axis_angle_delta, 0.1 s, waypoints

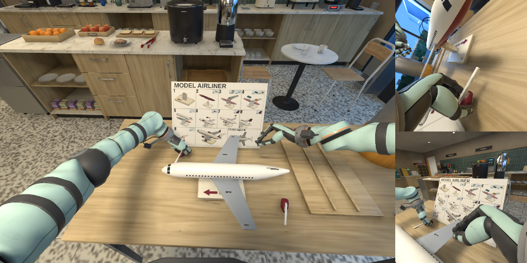R 481 -211 201, -10 74 -67, 99 14 0, 0, tips 12 34 104, 19 40 105, 4 41 105. L 569 68 27, 23 -11 -97, 40 92 -1, 21, tips 13 -21 104, 17 -55 105, 3 -55 105. Base. Head 0 42. Camera 106 -2 631, 70 0 -71, 0 -100 0

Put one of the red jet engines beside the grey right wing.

right position: 0.1 0.0 0.1; rotation: 0.30 0.82 -0.49 0.3; thumb: 0.0 0.3 -0.1; index: -0.1 0.0 0.0; middle: 0.0 -0.1 0.0
left position: 0.0 0.1 3.5; rotation: -0.96 -0.05 -0.26 0.1; gripper: 0.7; thumb: 0.1 -1.3 -0.4; index: 0.0 0.9 -0.2; middle: 0.0 0.5 -0.2
base: 0.0 0.0 0.0
head: 0.5 -0.7
